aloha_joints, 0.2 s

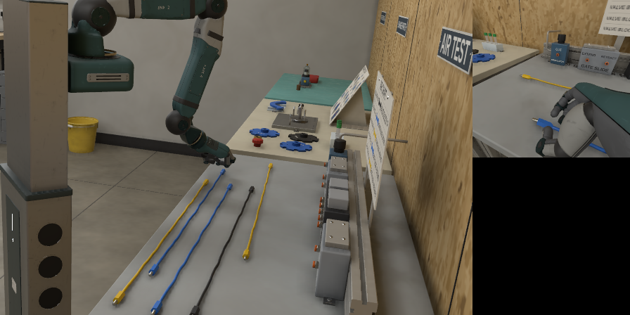R joints 5 75 124 -68 51, 489 0 31, 39 43 -81, 73 -68 -1, 11, tips 18 29 106, 18 66 107, 6 44 74. Torso joints 857. Base. Camera -502 -1451 582, 57 77 -28, 82 -57 9
[0.083, 1.315, 2.157, -1.188, 0.885, 0.11, 0.018, 0.029, 0.106, 0.018, 0.066, 0.107, 0.006, 0.044, 0.074, 0.857, 0.000, 0.000, 0.000]

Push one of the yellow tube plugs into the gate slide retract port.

[0.077, 1.376, 2.053, -1.144, 0.886, 0.05, 0.018, 0.035, 0.104, 0.018, 0.061, 0.105, 0.006, 0.044, 0.072, 0.857, 0.000, 0.000, -0.001]
